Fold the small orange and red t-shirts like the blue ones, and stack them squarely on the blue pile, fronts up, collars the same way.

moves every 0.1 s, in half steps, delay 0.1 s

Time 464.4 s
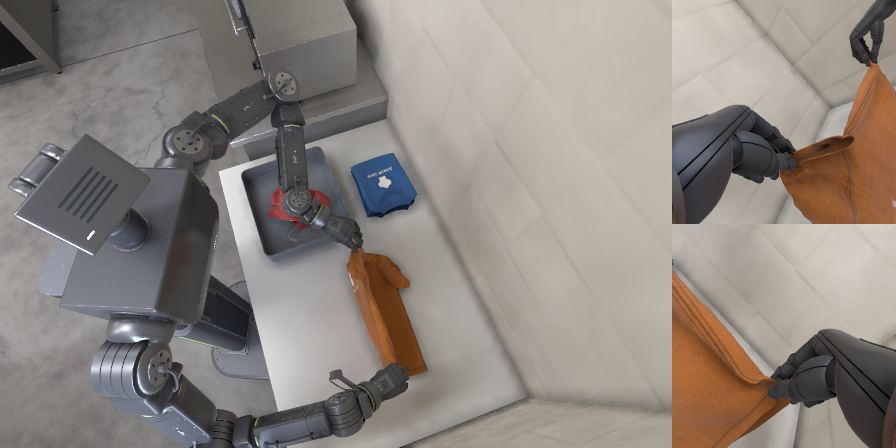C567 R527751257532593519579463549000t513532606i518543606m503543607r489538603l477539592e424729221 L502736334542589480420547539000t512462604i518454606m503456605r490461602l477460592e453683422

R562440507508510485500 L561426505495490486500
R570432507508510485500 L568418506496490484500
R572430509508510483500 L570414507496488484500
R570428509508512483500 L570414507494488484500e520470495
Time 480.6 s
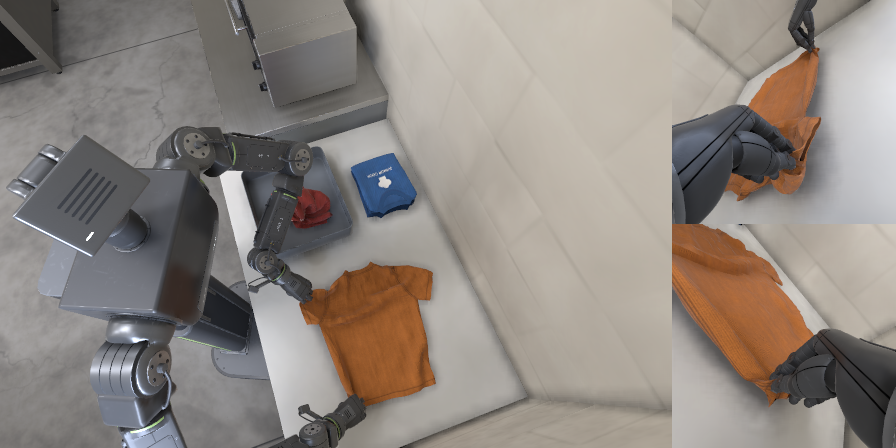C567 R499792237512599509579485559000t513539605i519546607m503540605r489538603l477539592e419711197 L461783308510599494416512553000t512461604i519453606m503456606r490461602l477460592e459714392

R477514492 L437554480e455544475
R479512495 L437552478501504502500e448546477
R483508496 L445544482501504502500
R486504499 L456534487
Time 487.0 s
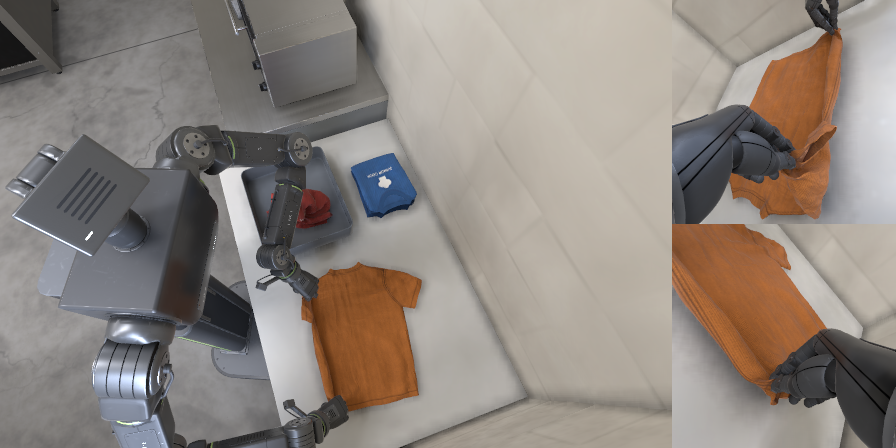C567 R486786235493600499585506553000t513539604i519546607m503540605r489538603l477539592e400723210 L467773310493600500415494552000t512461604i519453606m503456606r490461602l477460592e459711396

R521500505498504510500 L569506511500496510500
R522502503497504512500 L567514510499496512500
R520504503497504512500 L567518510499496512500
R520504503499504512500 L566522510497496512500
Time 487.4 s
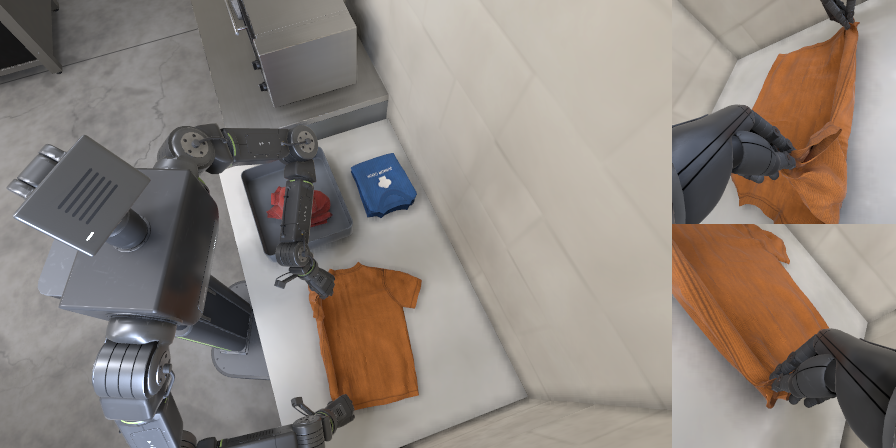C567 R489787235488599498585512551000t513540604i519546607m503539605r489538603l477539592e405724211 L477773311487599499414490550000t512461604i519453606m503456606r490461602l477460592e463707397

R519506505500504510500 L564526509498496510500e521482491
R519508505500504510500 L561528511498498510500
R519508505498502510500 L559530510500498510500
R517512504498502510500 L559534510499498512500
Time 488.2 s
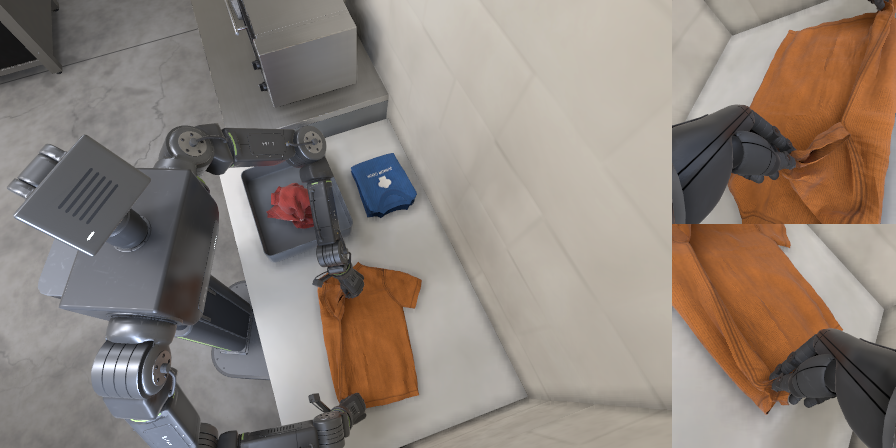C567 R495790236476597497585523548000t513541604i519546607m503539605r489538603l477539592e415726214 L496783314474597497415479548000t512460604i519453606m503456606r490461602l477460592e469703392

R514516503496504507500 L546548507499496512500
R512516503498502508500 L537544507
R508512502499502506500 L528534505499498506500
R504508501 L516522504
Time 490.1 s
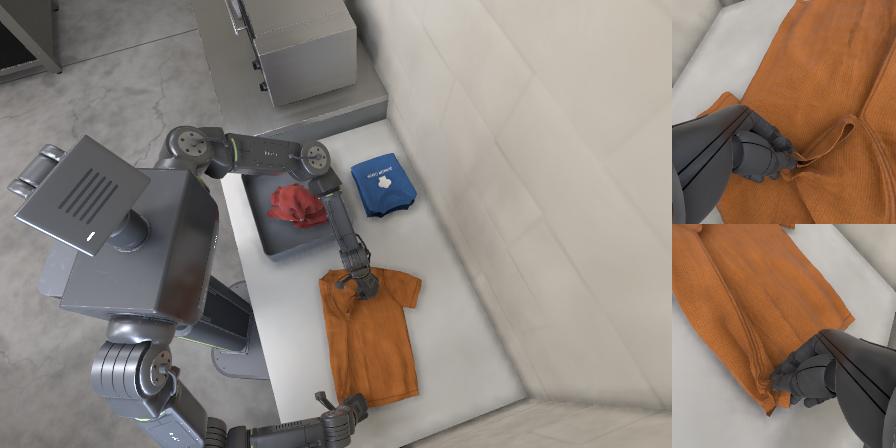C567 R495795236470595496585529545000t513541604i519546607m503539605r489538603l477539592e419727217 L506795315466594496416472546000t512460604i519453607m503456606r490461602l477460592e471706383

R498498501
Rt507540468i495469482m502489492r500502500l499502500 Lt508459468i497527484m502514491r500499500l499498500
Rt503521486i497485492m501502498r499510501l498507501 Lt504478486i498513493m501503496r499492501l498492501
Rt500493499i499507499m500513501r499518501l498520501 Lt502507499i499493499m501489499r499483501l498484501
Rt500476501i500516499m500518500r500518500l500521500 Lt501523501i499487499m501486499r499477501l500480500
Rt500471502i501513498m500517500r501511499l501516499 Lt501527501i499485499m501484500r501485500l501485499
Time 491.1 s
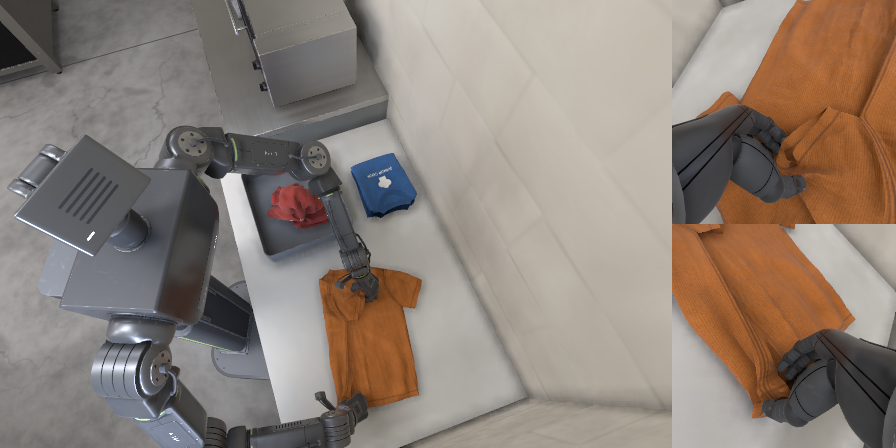C567 R495795236470595496585529545035t513515604i518562605m503562605r490561602l477563592e419727217 L506795315466594496416472546034t513485604i518438605m503438605r490438603l477437592e471706383

hold
Rt500505499r500496500l500496500
Rt500510499i500497500m500499500 L498498501
R498496501t501514497i500494499m500498499 L498496501
R498492501m500497500l500498500 L498492501
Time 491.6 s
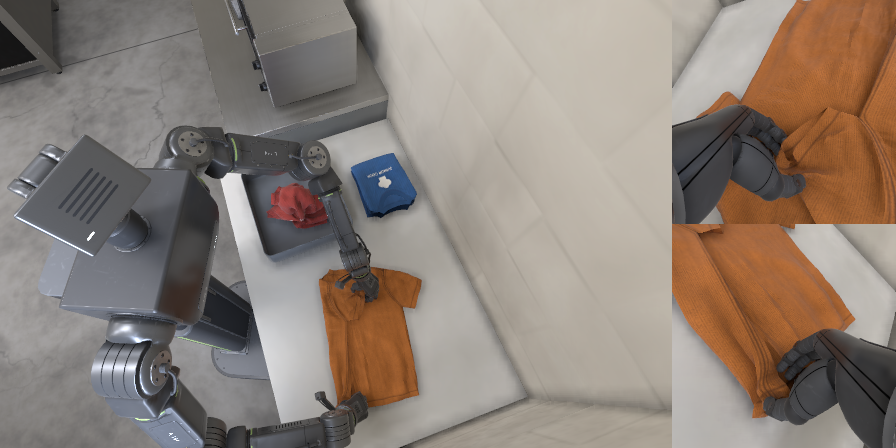C567 R495795236470595496585529545028t513521604i518561605m503561605r490559602l477561592e419727217 L506795315466594496416472546032t513483604i518438605m503438605r490438603l477436592e471706383

Rt500504499i500497500r500498500l500497500
Rt499488503i500504502m500502501r500504500l500504500
R498496500t499487503
hold
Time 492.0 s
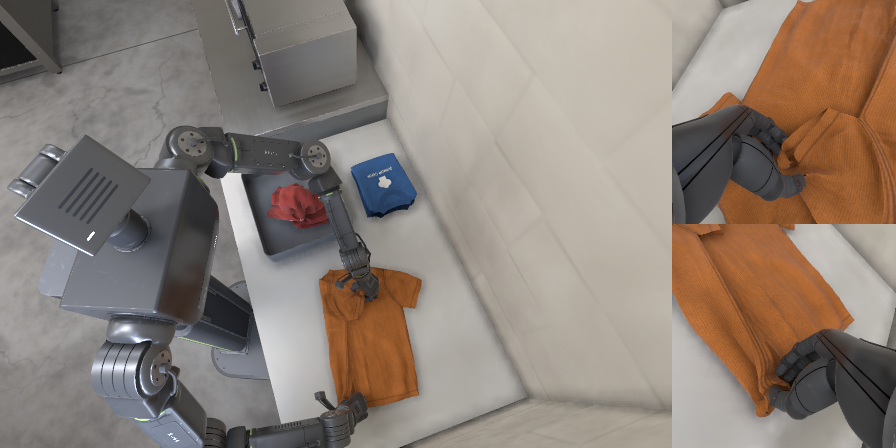C567 R495794236470595496585529545018t513527603i518558605m503559605r490558602l477559592e419727217 L506794315466594496416472546032t513483604i518438605m503438605r490438603l477436592e472705384

hold
hold
R501482502500500498500 L502482500500498498500e507488504
R505464503499502496500 L506464501501498496500e510480511
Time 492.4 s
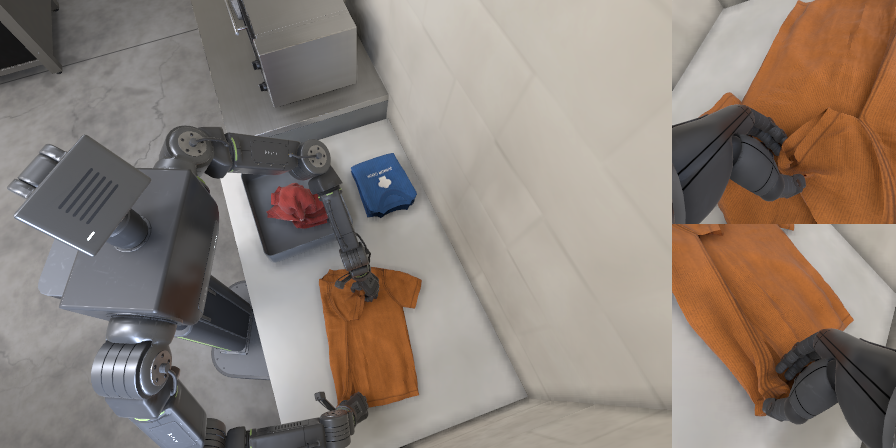C567 R495794236470595496585529545031t512518605i518561606m503561605r490562602l477563592e418727216 L506794315466594496416472546032t513483604i518438605m503438605r490438603l477436592e472705384

R514436503500504492500 L514438503502496492500e513468522
R519418505499506487500 L519420505503494488500
R529408507501508486500 L531410508506488485500
R541406508500510484500 L541408510506484483500
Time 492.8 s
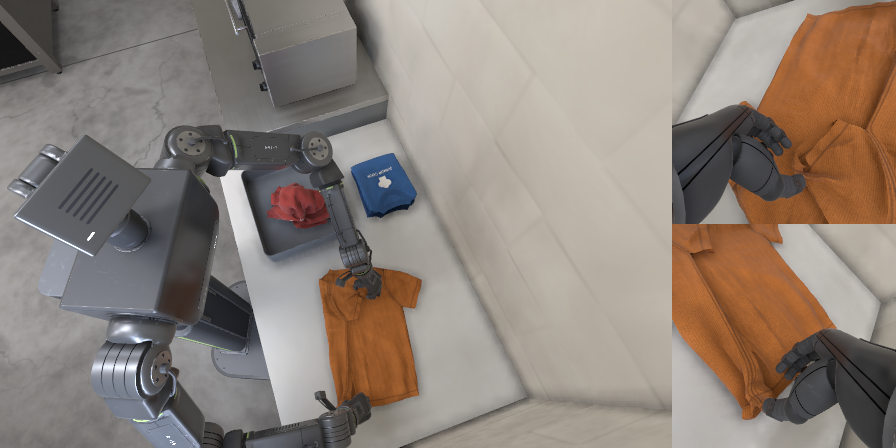C567 R498785237474596496587525543031t512517605i518561606m503561605r490562602l477563592e418726215 L508785315471595496414475544032t513483604i518438605m503438605r490438603l477436592e473701387

R551410508500512484500 L551410512506478483500
R561414511500512484500 L560416517504476483500
R568422515502512484500 L567422521504476483500
R572428516502512484500 L573428522506476483500e516466502
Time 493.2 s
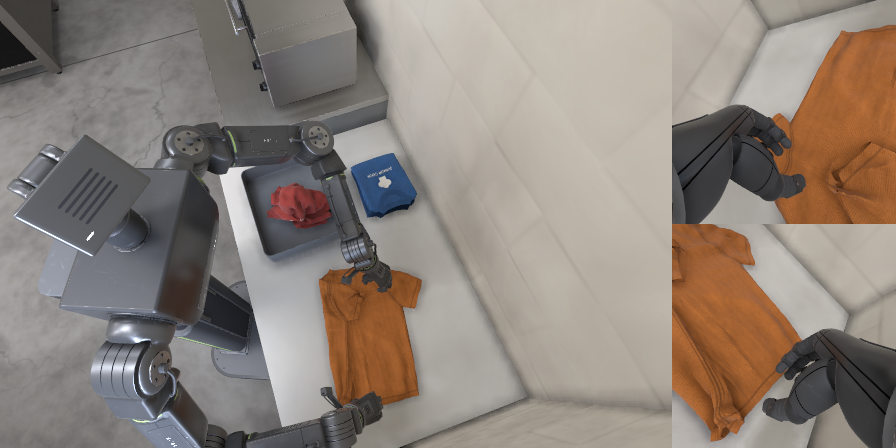C567 R508770238483599498591516537031t512517605i518561606m503561605r490562602l477563592e422725214 L518770318481598496407483531032t513483604i518438605m503438605r490438603l477436592e475695391

R576434517502512484500 L576434525506476483500e517468496
R581440516502512484500 L582440526506476483500e519470490
R584448517499512485500 L586448529506478485500e517476488
R588454518499510485500 L587454530506480485500e516478485
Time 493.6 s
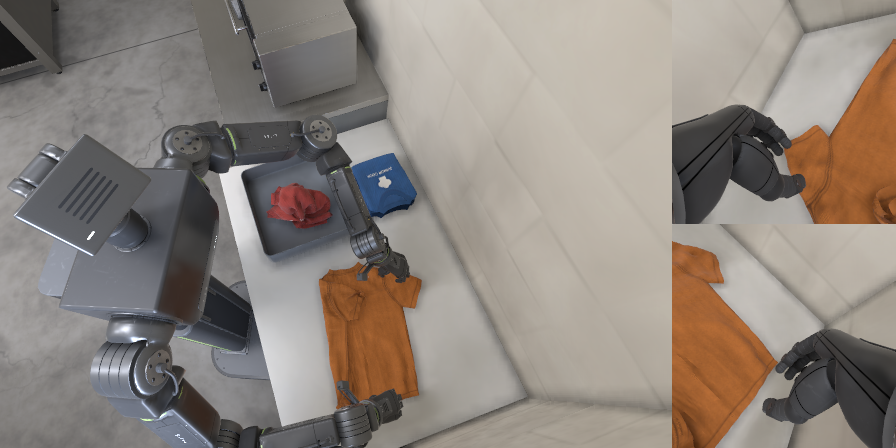C567 R520760240491600499595509531031t512517605i518561606m503561605r490562602l477563592e431724217 L531761322490599498402491519032t513483604i518438605m503438605r490438603l477436592e477691390

R592460520499510485500 L589460530504480484500e517482480
R592464520501510486500 L591466531504480484500
R580472518501508488500 L580474528503484486500
R562480515500506492500 L562480523504488491500
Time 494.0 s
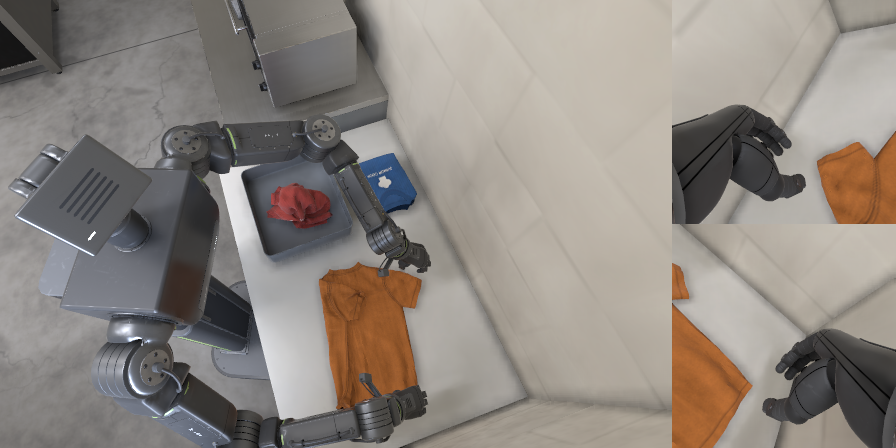C567 R533755243497600500596503527031t512517605i518561606m503561605r490562602l477563592e439723221 L544756326497600499400497509032t513483604i518438605m503438605r490438603l477436592e479688388

R537488509 L537488515
R517494504 L518494509501496496500
hold
hold
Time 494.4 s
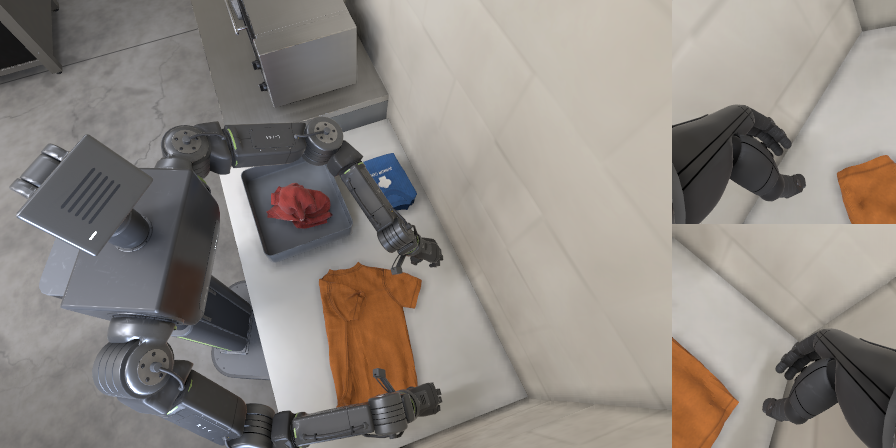C567 R540754244500600500597500525031t512517605i518561606m503561605r490562602l477563592e446721225 L551754328500600500400500505032t513483604i518438605m503438605r490438603l477436592e481688385

hold
hold
R498506501e503508505 L498506501e501506496
R498520501e503522505 L496520501e501522496
R498540501e501540504 L496540501e501540494
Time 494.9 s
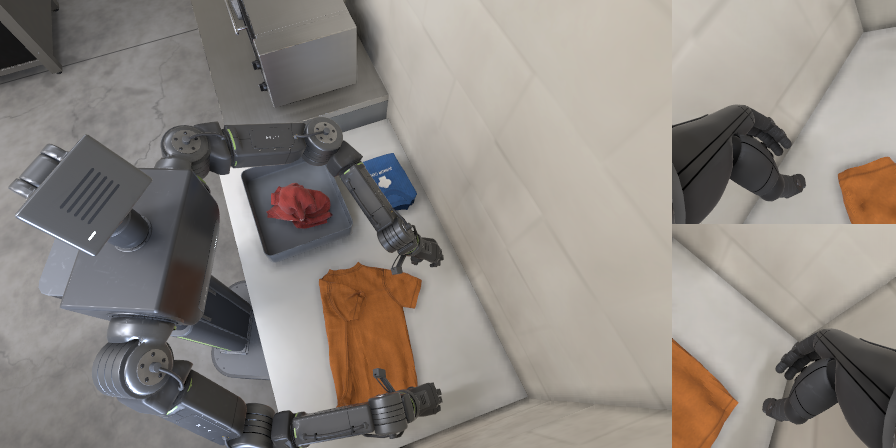C567 R540754244500600500597500525031t512517605i518561606m503561605r490562602l477563592e446722225 L551754328500600500400500505032t513483604i518438605m503438605r490438603l477436592e481688385

R498558501e501552504 L496558501e501556494
R498566501e501558504 L498566500e500562492
R498564500e501558502 L498564500e502562492
R498562500e501558502 L498560500e501562494
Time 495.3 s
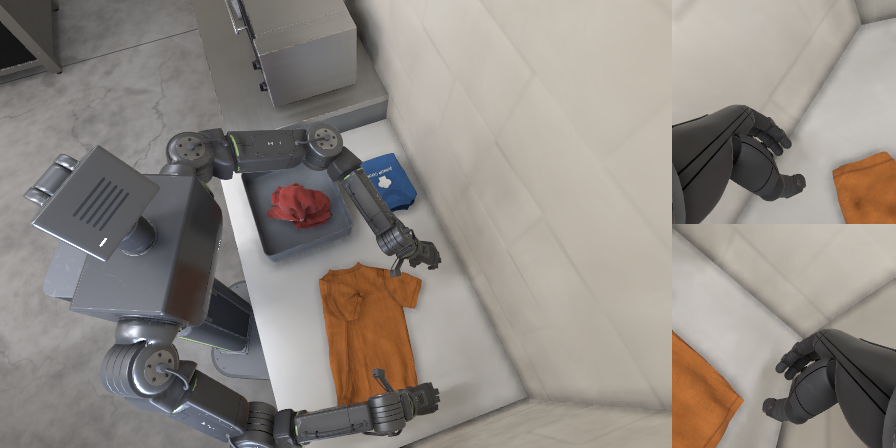C567 R540762244500600500597500525031t512517605i518561606m503561605r490562602l477563592e445728225 L551762328500600500400500505032t513483604i518438605m503438605r490438603l477436592e481695385

R498558500e502558500 L498558501e501560496
R498556501e502558500 L498556501e501560496
R498554501e504558501 L498556501e501560496
R498554501e504558501 L498554501e501558496
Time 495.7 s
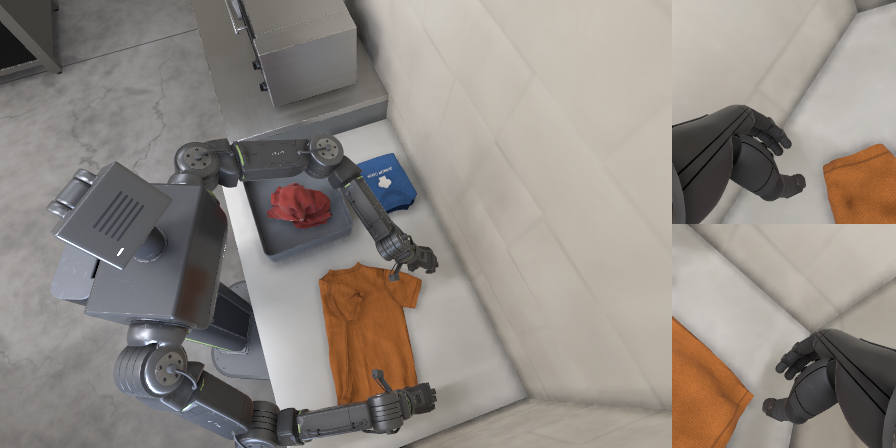C567 R540773244500600500597500525031t512517605i518561606m503561605r490562602l477563592e445740225 L551773328500600500400500505032t513483604i518438605m503438605r490438603l477436592e481706385

R498546500e504556501 L498546501e502554499
R498532500e504544499 L498532501e502540499
hold
hold
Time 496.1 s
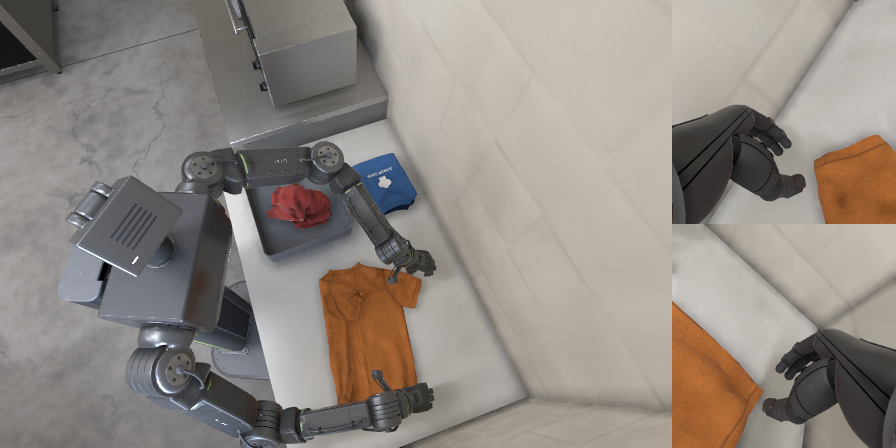C567 R540779244500600500597500525031t512517605i518561606m503561605r490562602l477563592e445746225 L551779328500600500400500505032t513483604i518438605m503438605r490438603l477436592e481712385

R498500501
hold
hold
R500508502 L500506500500498500500
R502516500500502498500 L500514498500496500500
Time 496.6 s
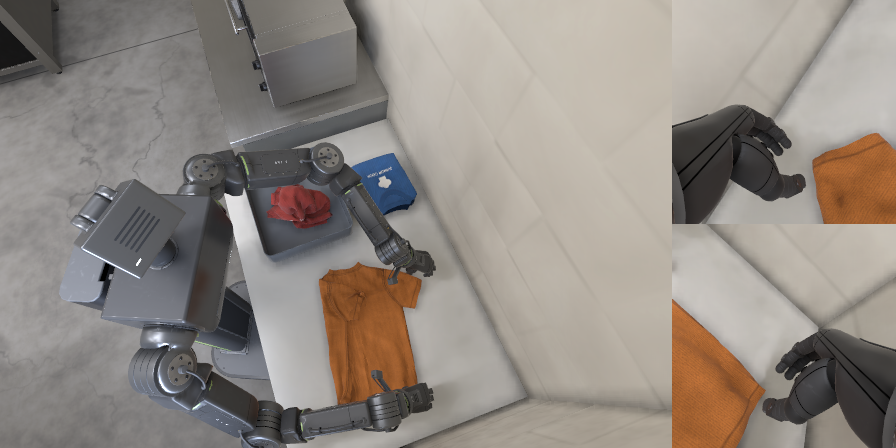C567 R540780244500600500597500525031t512517605i518561606m503561605r490562602l477563592e446748225 L551780328500600500400500505032t513483604i518438605m503438605r490438603l477436592e481713385

R504528501 L502526499500494500500
R506536499500504498500 L503536497500492500500
R508542500500504500500 L505542497500490500500
R508546500500504500500 L505544497500490500500
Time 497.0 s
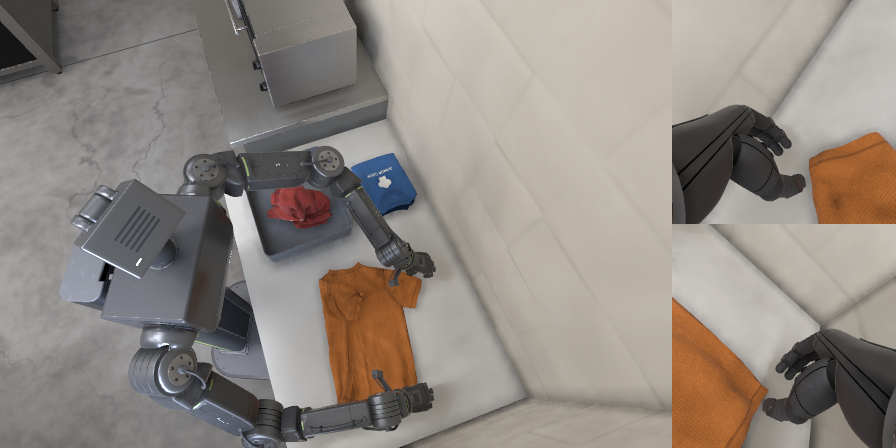C567 R541784244500600500597500524031t512517605i518561606m503561605r490562602l477563592e446748227 L552784328500600500400500502032t513483604i518438605m503438605r490438603l477436592e481716382

R508546500500504500500 L505544497500490500500
R508546502500504500500 L505544497500490500500
R508546500500504500500 L504544499500490500500
R508544500500504500500 L504544499500490500500
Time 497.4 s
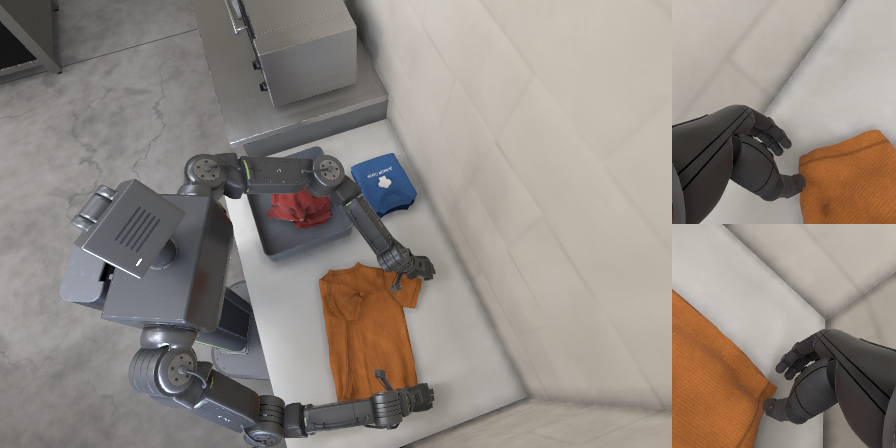C567 R543791244500600500598500522031t512517605i518561606m503561605r490562602l477563592e446749228 L553791327500600500400500497032t513483604i518438605m503438605r490438603l477436592e481719379

R508538500 L504538499500490498500
R506530501 L502530499500492498500
R504518501499502498500
L500508500
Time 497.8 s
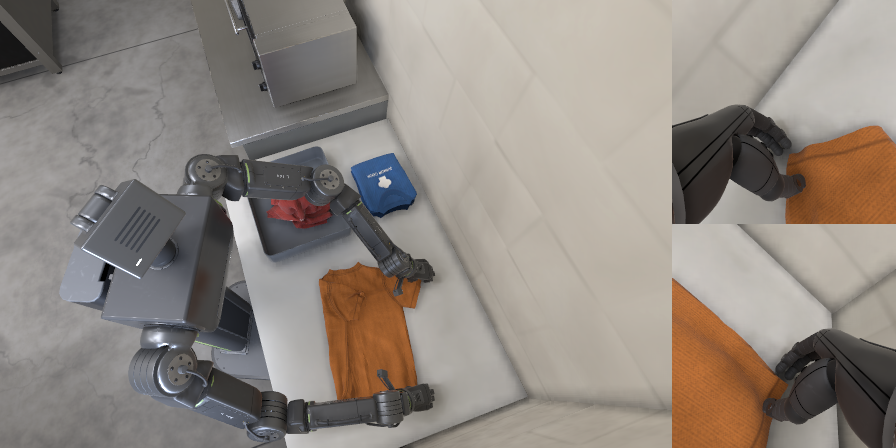C567 R544797244500600500598500520031t512517605i518561606m503561605r490562602l477563592e448749231 L554797327500600500400500492032t513483604i518438605m503438605r490438603l477436592e480723374

R498504501
hold
hold
hold
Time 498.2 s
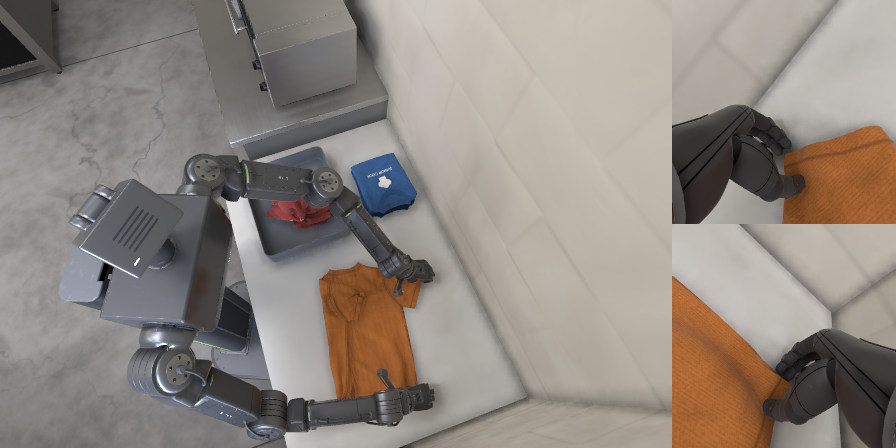C567 R544798244501600500598499519031t512517604i518561606m503561605r490562602l477563592e448749231 L554798327500600500400500491032t512483604i518438605m503438605r490438603l477436592e480723373

Rt500504500i500494500m500496500r500496500l500496500 Lt500498500i500503500m500503500r500504500l500504500
Rt500506500i500493500m500495500r500495500l500495500 Lt500496500i500505500m500504500r500506500l500506500
Ri500492499m500495500r500495500l500495500 Lm500504500r500506500
Rt501505500i500493499m500495500r500495500l500495500 Li500505500m500504500r500506500l500505500
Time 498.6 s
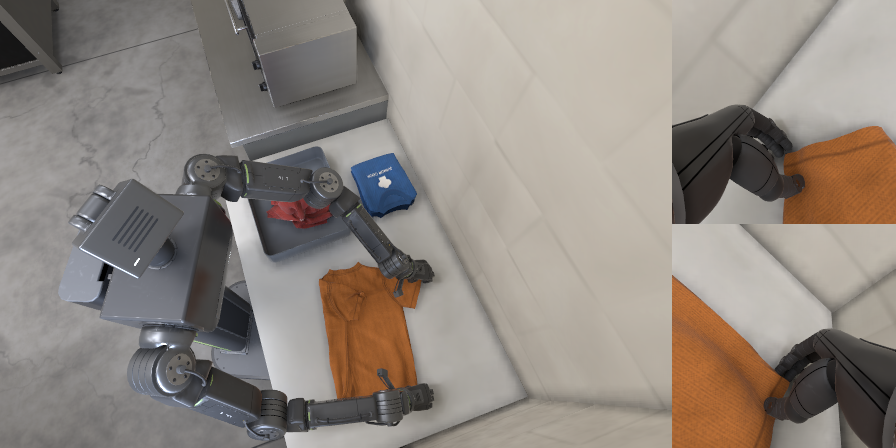C567 R544798244500600500598500519024t512520605i518555606m503558605r490558602l476559592e448749231 L554798327500600500400500491028t512482604i518442605m503442605r490442603l477441592e480723373

Rt501505500i500494500m500495500r500495500l500495500 Lt501496500i500505500m500504500r500506500l500505500
Ri500495500m500495500r500495500l500495500 Li500505500m500504500r500506500l500505500
Rt500505500i500495500m500495500r500495500l501495500 Lt501496500i500505500m500504500r500506499l500505500
Rt500505500i500494500m500495500r500495500l501495500 Lt500496500i500505500m500504500r500506499l500505500
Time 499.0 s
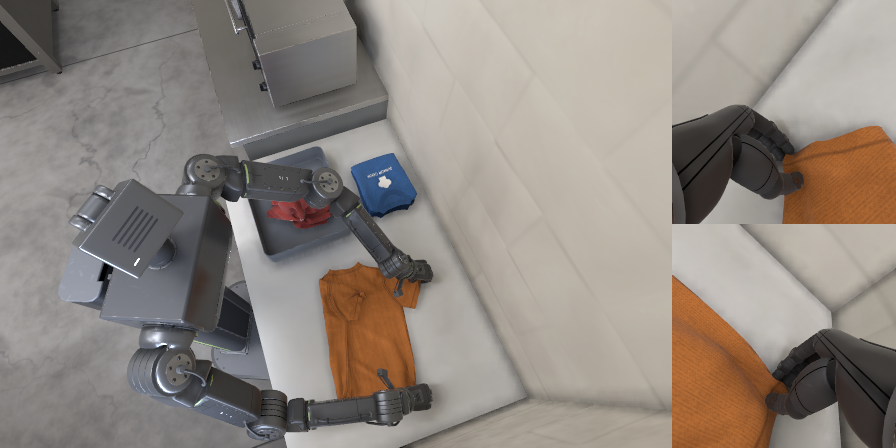C567 R544798244501600500598500519014t512524605i518548606m503552605r490552602l476553592e448749231 L554798327500600500400500491020t512479604i518447605m503446605r490449603l477447592e480723372

Rt500506500i500494500m500495500r500495500l500495500 Lt500496500i500505500m500504500r500506500l500505500
Rt500506500i500494499m500494500r500494500l500495500 Lt500495500i500505500m500504500l500505500
Rt500506500i500494498m500494500r500494500l500495500 Lt500495500i500505500m500504500r500505500l500505500
Rt501507500m500494500r500494500l500495500 L498504501t500495500i500506500m500504500r500506500l500505500
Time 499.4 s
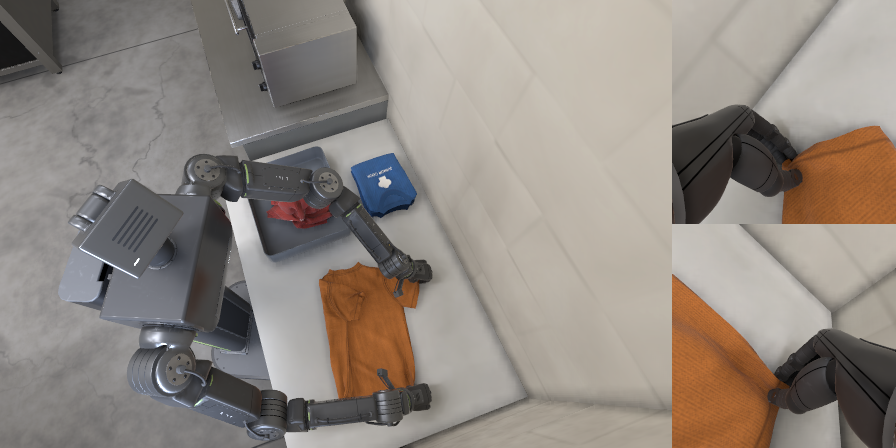C567 R544798244501600500598499519002t512529605i518542605m503544606r490544603l477546592e448749231 L554798327500600500400500491010t512476604i518454606m504452605r489457602l476454592e480723373

Rt501503499m500494499r500494500l500495500 Lt501494500i500506499m500504500l500505500
Rt502515495i498493498m500496498l500495500 Lt501494500i500506498m500505500l501505500
Rt505534483i497483492m501491494 Lt501494500i500505498m500505500
Rt508547467i496474484m502487491 Lt501493500i500503499m500505500
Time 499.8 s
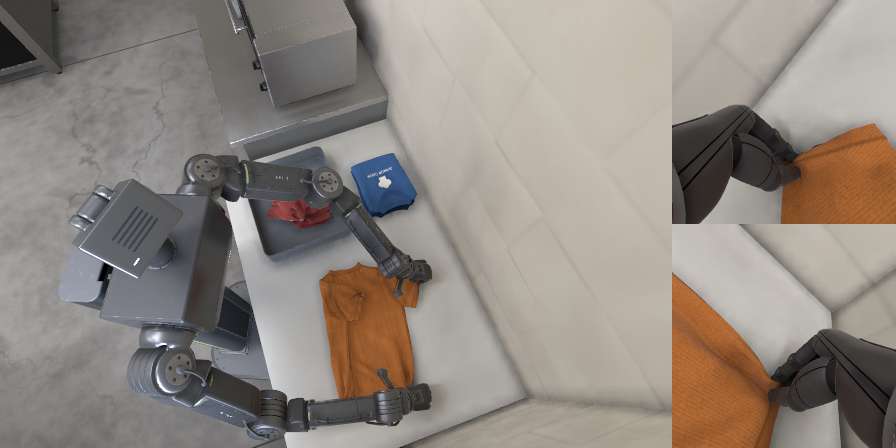C567 R544798244501600500598499519000t512529605i518541605m503541606r489539603l476541592e448749231 L554798327500600500400500491002t512472605i518459605m503456605r489461602l477459592e480723373

Rt510549463i496472482m501485490 Lt501498500m500505500
Rm501485491 Lt502484495i499505498m500503498
Rt511546465 Lt505465482i498516492m501508494
Lt508453467i497524485m501512491
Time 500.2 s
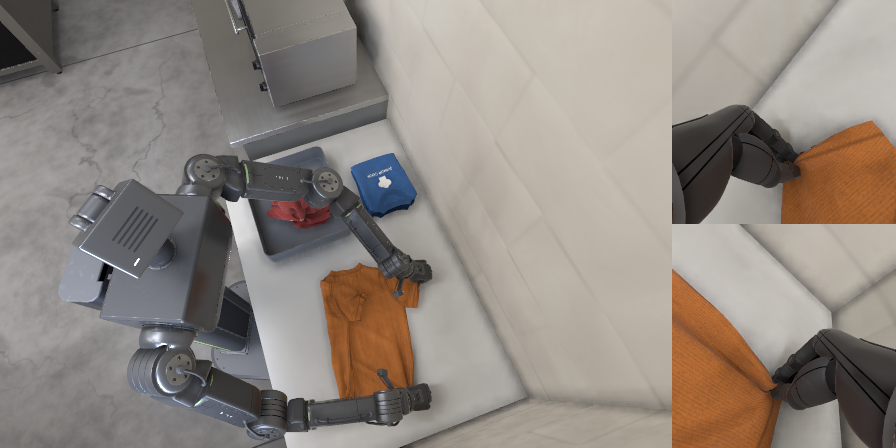C567 R544798244501600500598499519000t511533604i518540605m504542606r490538603l477540592e448749231 L554797327500600500400500491000t512470605i518459605m503460605r489461602l477460592e480723373

Rm501484490 Lt509452464i497527483m501514492
hold
hold
Li496528482m501514491
hold
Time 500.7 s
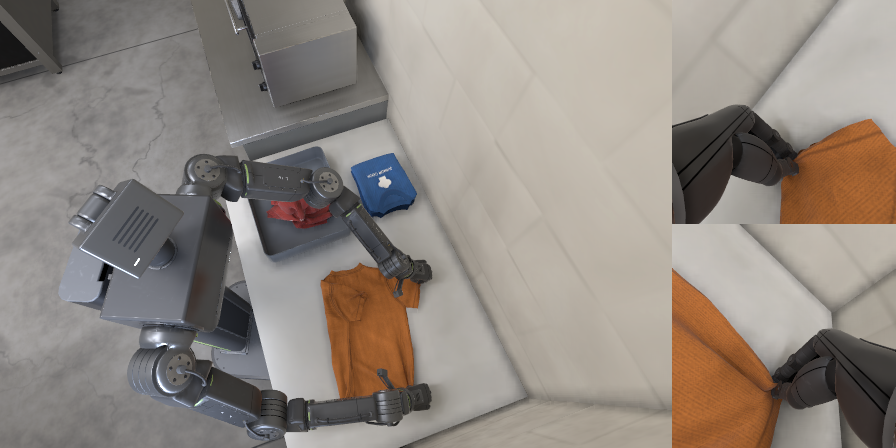C567 R544798244501600500598499519000t511534604i518540605m504543606r490538603l477540592e448749231 L554798327500600500400500491000t512467604i518458605m504460605r489461602l477460592e480723373

Lt509454464
hold
hold
Lm502514491
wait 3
L498502501
R498494500 L496494501
R496488499 L494482501
R494480499 L492474500
R494476501 L490466500e506480516
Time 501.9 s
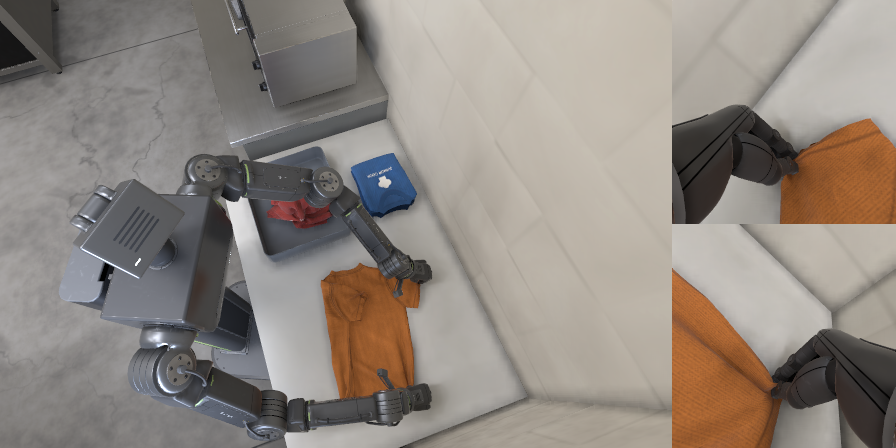C567 R544798244501600500598500519000t511534604i518540605m503543606r490538603l477540592e448749231 L554797327500600500400500491000t512467604i518458605m503461605r489461602l477460592e480723373

R492474500 L488464499
R492474500 L489464502
R494482501 L492476500
hold
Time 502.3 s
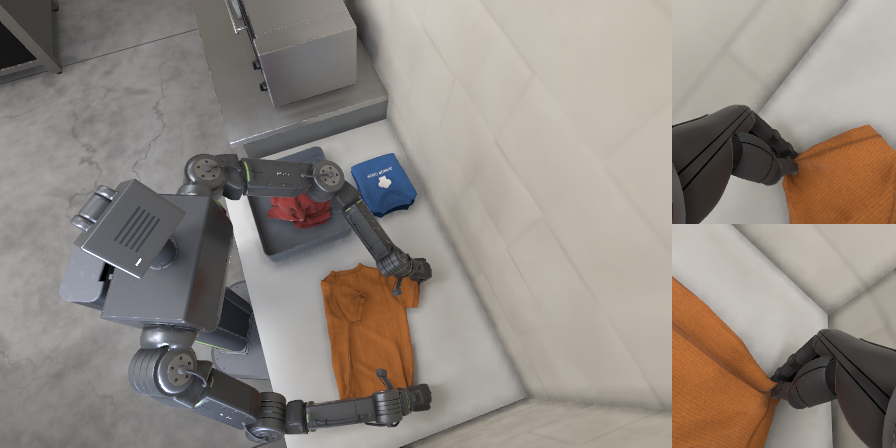C567 R544794244501600500598499519000t511534604i518540605m503543606r490538603l477540592e447749230 L552792327500600500400500491000t512467604i518458605m503461605r489461602l477460592e481720377

hold
hold
hold
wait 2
L498498500e486530497
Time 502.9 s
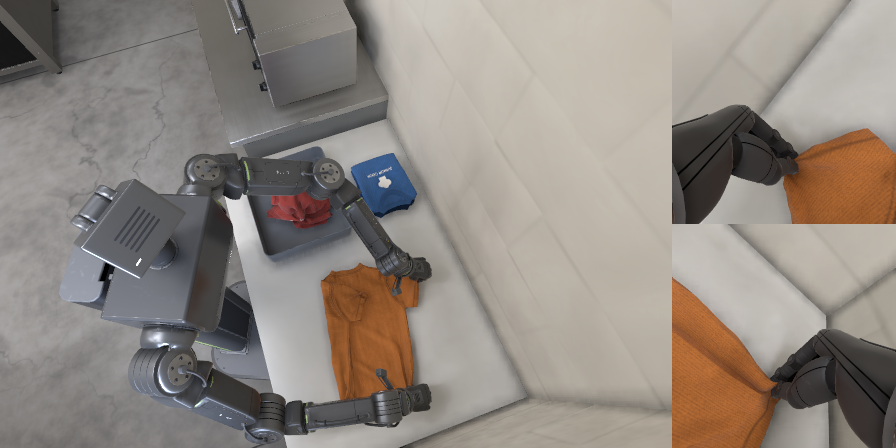C567 R543793244501600500598499519000t511534604i518540605m503543606r490538603l477540592e447749230 L552791326500600500400500491000t513467604i518458605m503461605r489461602l477460592e481720377

Le473554493
Le462572489
Le457576481
L497500503500500500500e455576473
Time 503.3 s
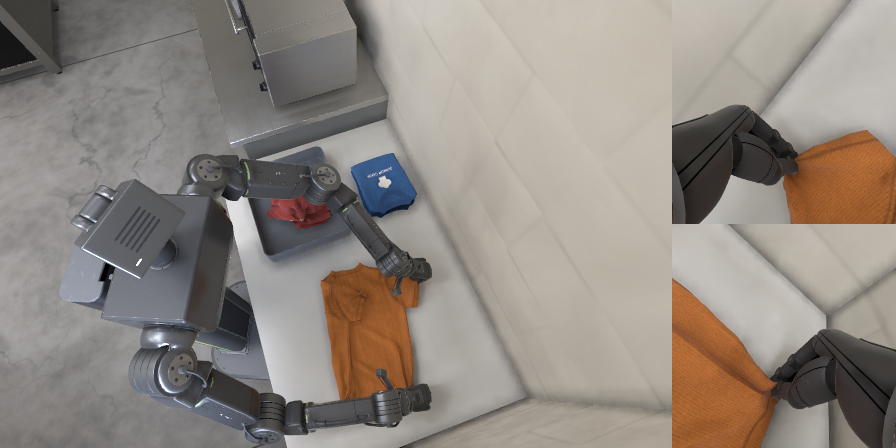C567 R543793244501600500598499519000t511534604i518540605m503543606r490538603l477540592e447749230 L552790326500600500400500491000t512467604i518458605m503461605r489461602l477460592e478725377

Le453574464
L498500501e453570456
Le454564445
Le454558437
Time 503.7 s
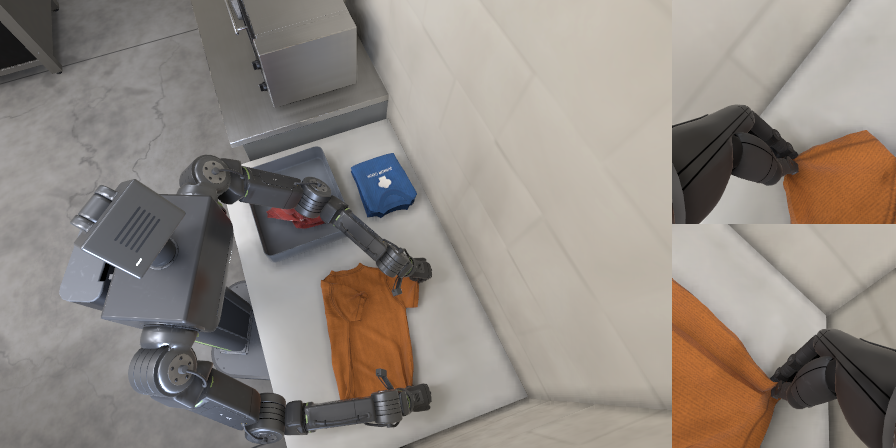C567 R543793244501600500598499519000t511534604i518540605m503543606r490538603l477540592e447749229 L552790326500600500400500491000t512467604i518458605m503461605r489461602l477460592e471737373

Le454552429
L495498503e458542428
R496494501 L491492502e469530451
R494490501500500498500 L485480501500500498500e480518483
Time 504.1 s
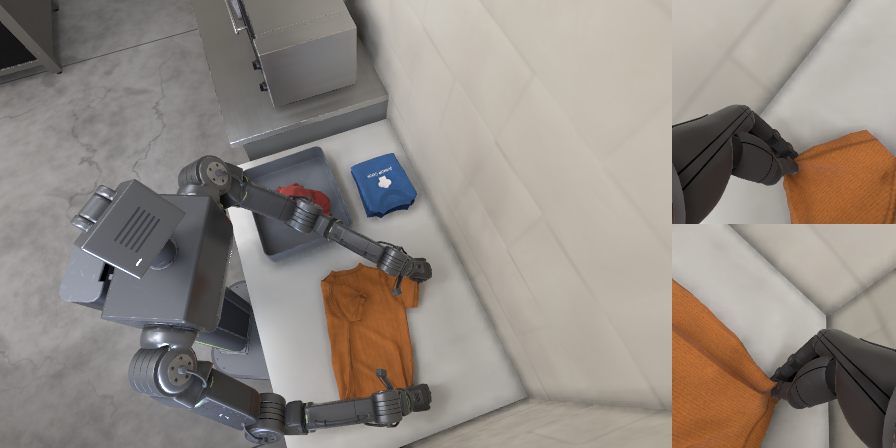C567 R543793244501600500598499519000t511534604i518540605m503543606r490538603l477540592e447749230 L552790326500600500400500491000t512467604i518458605m503461605r489461602l477460592e463746363

R488486499 L476466496501502496500e488510514
R484482500501500496500 L468452494501502494500e491504535
R480480499501500494500 L461446492501504494500e493500546
R480480497501500494500 L454446493501504494500e494498548
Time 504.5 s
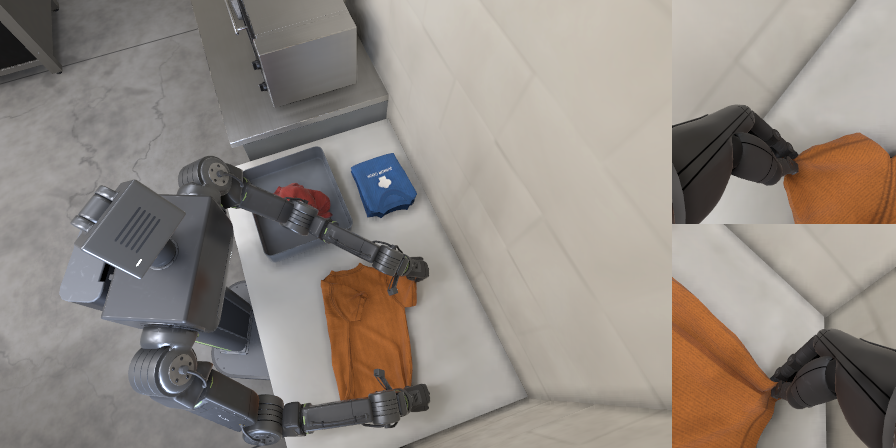C567 R542791244502600500598498519000t511534604i518540605m503543606r490538603l477540592e445750229 L549785326502600501400502492000t513467604i518458605m503461605r489461602l477460592e460748363

R478482497501500494500 L449452492499504494500e490502543
R478484497502500492500 L445456491499506494500
R476486498500500492500 L443460490501506494500
R476486498500500492500 L442460486502508492500e463526501
